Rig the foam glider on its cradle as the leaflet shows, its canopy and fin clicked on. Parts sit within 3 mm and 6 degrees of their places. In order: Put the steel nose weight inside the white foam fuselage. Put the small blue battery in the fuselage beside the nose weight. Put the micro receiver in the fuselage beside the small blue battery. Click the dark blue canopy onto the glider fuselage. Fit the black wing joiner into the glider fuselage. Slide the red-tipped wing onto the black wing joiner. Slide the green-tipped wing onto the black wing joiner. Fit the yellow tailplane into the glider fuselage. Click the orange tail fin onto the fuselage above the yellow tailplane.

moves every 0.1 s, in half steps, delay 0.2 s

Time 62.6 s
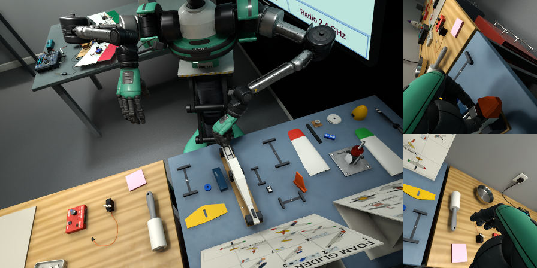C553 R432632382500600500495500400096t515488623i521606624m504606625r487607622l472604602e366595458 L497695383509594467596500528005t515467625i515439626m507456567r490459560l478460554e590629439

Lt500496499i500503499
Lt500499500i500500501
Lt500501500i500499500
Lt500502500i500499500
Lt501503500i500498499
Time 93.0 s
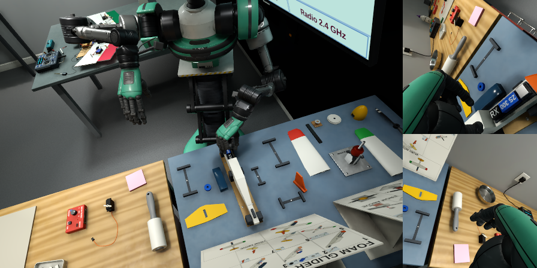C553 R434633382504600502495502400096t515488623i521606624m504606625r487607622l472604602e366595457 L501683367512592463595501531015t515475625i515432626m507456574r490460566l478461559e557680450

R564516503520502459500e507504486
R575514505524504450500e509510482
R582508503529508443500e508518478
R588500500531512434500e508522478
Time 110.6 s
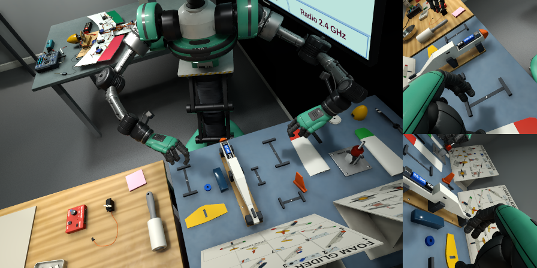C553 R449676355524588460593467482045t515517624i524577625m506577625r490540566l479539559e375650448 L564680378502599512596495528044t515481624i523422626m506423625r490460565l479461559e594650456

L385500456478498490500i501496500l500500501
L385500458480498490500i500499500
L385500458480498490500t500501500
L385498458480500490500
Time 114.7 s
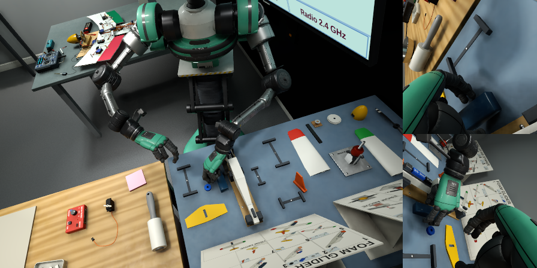C553 R444675356524588459592466481045t515517624i524577625m506577625r490540566l479539559e372649451 L488710352523593472593487534048t515485624i524422625m507422625r490460566l479461560e555667434

Lt500496500i500505500m500505500
L502502500500500500500t500496500i500505500m500505500
R500500500 Lt500496500i500505500m500505500
Lt500496500i500505500m500505500
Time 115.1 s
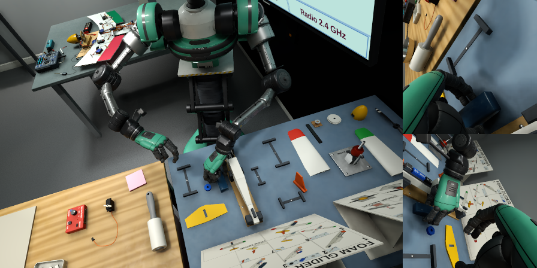C553 R444675356524588459592466481045t515517624i524577625m506577625r490540566l479539559e372649451 L488710352522593472593488534035t515479624i523428626m507429625r490460566l479461560e555667434

Lt500501500i500505500m499500500
Lt500498500i500501500m500501500
L498490502t500493499i500502499m500502499r500500499l500500499
L495470505t501488498i500503499m500505499r500500497l501500497
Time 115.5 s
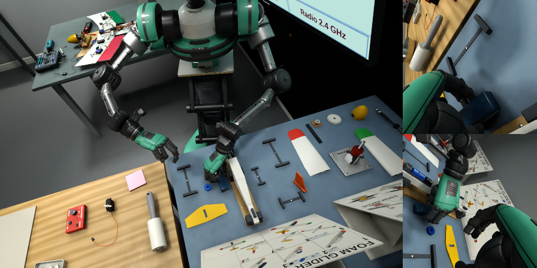C553 R444675356524588459592466481045t515517624i524577625m506577625r490540566l479539559e372649451 L489710352522593472593488534031t515478625i524433626m506432625r490460566l479461560e556667435

L482446514t501490498
L466428525500502500500t501493499m500504499r500500497l501500497
L448440543502504498500r500500497l500500497
L429472560501504496500i499504499r500500497
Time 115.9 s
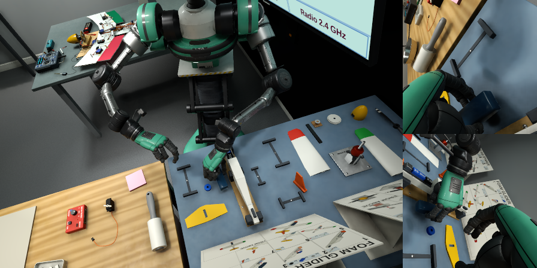C553 R444675356524588459592466481045t515517624i524577625m506577625r490540566l479539559e372649451 L487703354522593472593488534028t515475625i524432626m506432626r490460564l479461557e556666433

L423498573503504504500r500500497l500499498
L431506580506506521500
L471486569506504527500
L524452548504502518500r500499499l500499499
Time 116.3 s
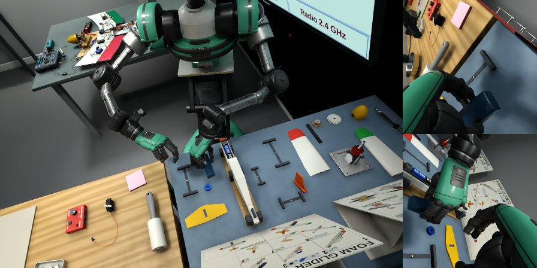C553 R443675356524588459592466481045t515517624i524577625m506577625r490540566l479539559e372649451 L473698366520594472594489531029t515476625i523432625m507432626r490460560l479460554e552669435

L569428529502502508500t500492498i500504499m500505498
L591426516t501491498i500505499r500499498l500499499
L597446513t501490498l500499498
L596468511r499499498
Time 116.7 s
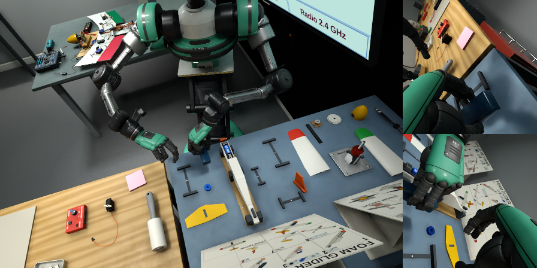C553 R444675356524588459592466481045t515517624i524577625m506577625r490540566l479539559e372649451 L478689376508596474596499529028t515476625i524432625m507433625r490459559l478459553e564668439

L584492509
L563510507
L538518504r500499499
Lt500493498i499503499m499504499
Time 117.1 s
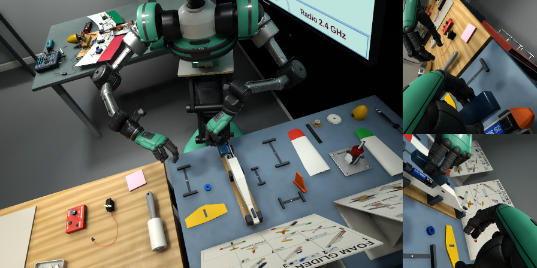C553 R444675356524588459592466481045t515517624i524577625m506577625r490540566l479539559e372649451 L495683378508596474596500529028t515476625i524433625m507433625r490458557l478458551e576665446

Lr500500501l501500501
hold
Lt501493499l500501501
L502502500
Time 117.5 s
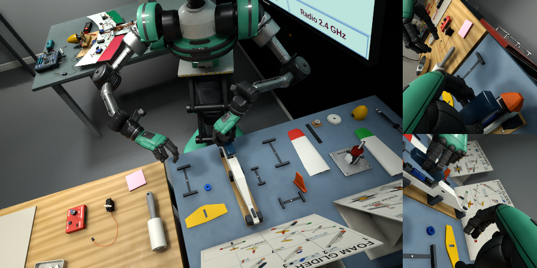C553 R444675356524588459592466481045t515517624i524577625m506577625r490540566l479539559e372649451 L499685378508596474596499529028t515476624i523432625m506433625r490458557l478458552e577665447

L502516498498502500500
L503530495496504501500
L503530495496504501500
L505518493496502499500
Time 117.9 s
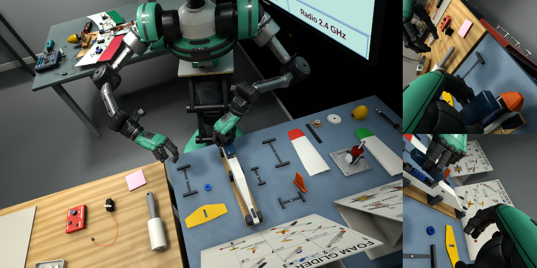C553 R444675356524588459592466481045t515517624i524577625m506577625r490540566l479539559e372649451 L499687377508596474596500528029t516476624i523432625m506433625r490458558l478459552e577666448

L501512496496500499500
L500512500496500499500
L500512502496500499500
L500510502496500499500
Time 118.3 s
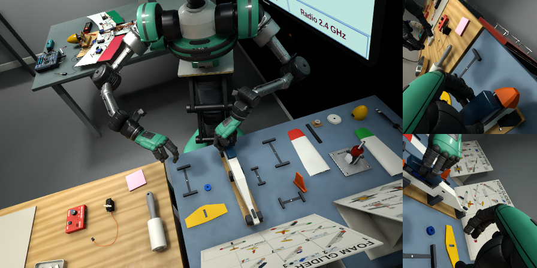C553 R444675356524588459592466481045t515517624i524577625m506577625r490540566l479539559e372649451 L499691376508595471596500527029t516476624i523432625m506433625r490458558l478459552e578667450

L496508501
L496506499t499493499m500503499r500500501l501500501
L494504499500500498500
L494504499499500496500
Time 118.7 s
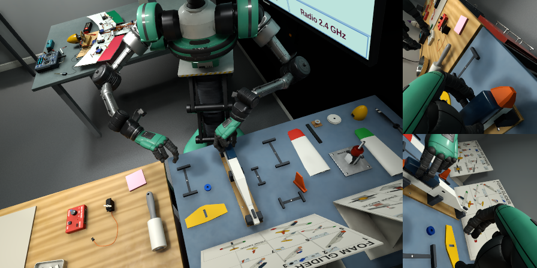C553 R444675356524588459592466481045t515517624i524577625m506577625r490540566l479539559e372649451 L499693376509595469596500527028t515476624i523432625m506433625r490458558l478459552e578667450

L492506500500500490500
L494506499501500485500
L496506501501500485500
L498506500500500490500t501491498i500503500m500504499
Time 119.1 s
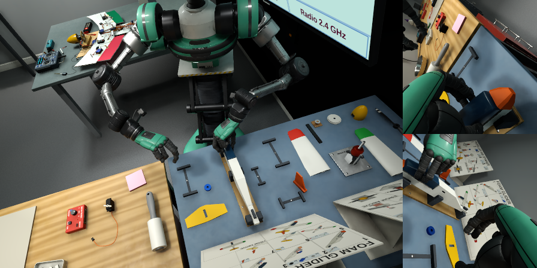C553 R444675356524588459592466481045t515517624i524577625m506577625r490540566l479539559e372649451 L498694376514594468596495527028t515476624i523433625m506433625r490458559l479459553e576667448

L500506502t501490498r500500499l500500499
Li500503500r500499498
Ll500499498
Li500504499r500499498
